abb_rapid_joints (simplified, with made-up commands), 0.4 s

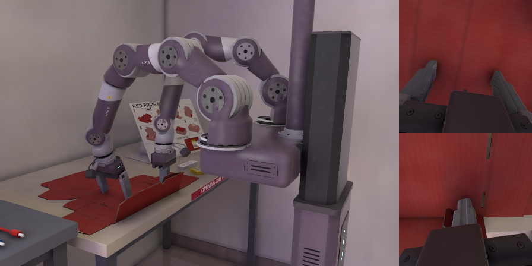R joints -24 41 32 92 -2 16 15, 396 -43 25, -1 -1 -100, 18 -98 1, 0. L joints -4 54 26 71 39 33 -119, 509 81 19, 0 -34 -94, -100 -1 0, 94. Torso joints 723. Base. Camera -293 926 435, 49 -85 -18, -87 -50 2
T_ROB_R: MoveAbsJ [-23.7,40.5,32.2,92.3,-1.9,15.6,15.2], v10, fine, tool0;
T_ROB_R: g_MoveTo 0.0;
T_ROB_L: MoveAbsJ [-4.2,54.3,26.2,71.4,38.7,32.5,-118.9], v10, fine, tool0;
T_ROB_L: g_MoveTo 93.5;
Set_torso [723.0];
Set_base [0.0,0.0,0.0];

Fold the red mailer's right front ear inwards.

T_ROB_R: MoveAbsJ [-25.2,39.8,33.2,93.5,0.1,13.8,26.4], v40, fine, tool0;
T_ROB_L: MoveAbsJ [-4.4,55.7,26.8,70.5,39.5,32.2,-120.4], v20, fine, tool0;
T_ROB_L: g_MoveTo 94.0;
Set_torso [722.0];
Set_base [0.0,0.1,0.0];
